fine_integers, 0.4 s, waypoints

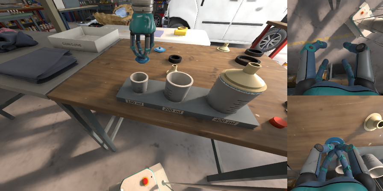R 501 -158 91, 1 1 -100, -100 -8 -1, 7, tips 0 -11 122, 10 0 122, 0 9 122, -10 0 122. L 350 380 218, 0 0 -100, 0 -100 0, 58, tips 0 35 123, 35 0 123, 0 -36 123, -36 0 123. Base. Head -21 46. Camera 151 -29 249, 65 -25 -72, -36 -93 0
50119,-15839,9067,-23050,21177,45,706,0,-1147,12247,1030,0,12209,0,899,12235,-1010,0,12224,34992,38047,21752,31390,-13,-34,5780,0,3549,12345,3531,0,12316,0,-3571,12309,-3561,0,12319,0,0,0,-3669,8038

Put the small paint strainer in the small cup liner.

41342,-11518,13011,-23094,21224,98,0,0,-343,11789,-145,0,11553,0,-284,11575,172,0,11565,34991,38054,21747,31389,-13,-43,5797,0,3545,12359,3509,0,12339,0,-3541,12349,-3591,0,12359,1,-1,0,-3667,8033
